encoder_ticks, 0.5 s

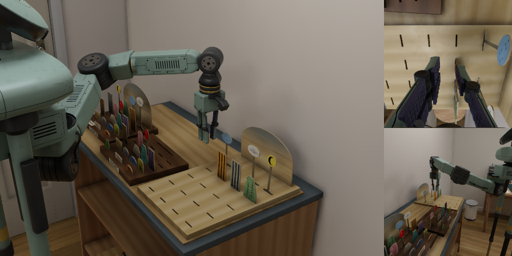R joints -44 110 80 97 69 97 43, 717 -69 173, 0 0 -100, 99 -17 -1, 24. Torso joints 618. Base. Camera -196 -957 784, 62 66 -42, 73 -68 1
1550,3295,2959,3154,2834,3154,2542,24,618,0,0,2048

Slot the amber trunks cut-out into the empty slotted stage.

1635,3282,2998,3120,2858,3124,2497,24,618,0,0,2048
